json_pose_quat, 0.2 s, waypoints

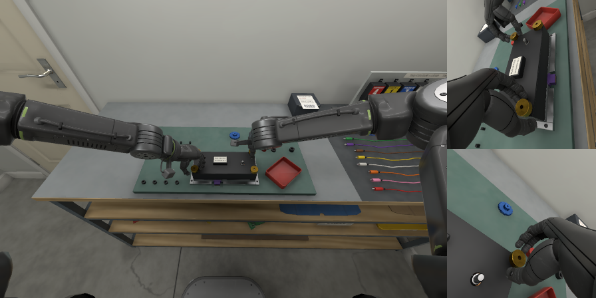R 531 -99 93, 0 0 -100, 100 -9 0, 32, tips 13 17 105, 19 62 105, 5 62 105, -8 34 55, -18 34 49. L 454 100 89, -2 2 -100, -60 80 2, 32, tips 13 -17 104, 20 -62 106, 5 -62 106, -8 -34 56, -18 -33 50. Base. Head 0 49. Camera 132 2 560, 66 0 -75, 0 -100 0
{"right": {"position": [0.531, -0.099, 0.093], "rotation": [0.002, -0.739, -0.674, -0.001], "gripper": 0.032, "thumb": [0.013, 0.017, 0.105], "index": [0.019, 0.062, 0.105], "middle": [0.005, 0.062, 0.105], "ring": [-0.008, 0.034, 0.055], "little": [-0.018, 0.034, 0.049]}, "left": {"position": [0.454, 0.100, 0.089], "rotation": [0.006, 0.319, -0.948, -0.011], "gripper": 0.032, "thumb": [0.013, -0.017, 0.104], "index": [0.020, -0.062, 0.106], "middle": [0.005, -0.062, 0.106], "ring": [-0.008, -0.034, 0.056], "little": [-0.018, -0.033, 0.050]}, "base": [0.000, 0.000, 0.000], "head": [0.001, 0.850]}

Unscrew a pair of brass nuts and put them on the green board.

{"right": {"position": [0.531, -0.100, 0.092], "rotation": [-0.001, -0.823, -0.568, -0.003], "little": [-0.018, 0.033, 0.050]}, "left": {"position": [0.459, 0.100, 0.092], "rotation": [-0.002, 0.188, -0.982, -0.005], "thumb": [0.012, -0.017, 0.104], "index": [0.020, -0.062, 0.105], "ring": [-0.008, -0.034, 0.055], "little": [-0.017, -0.033, 0.050]}, "head": [0.000, 0.850]}
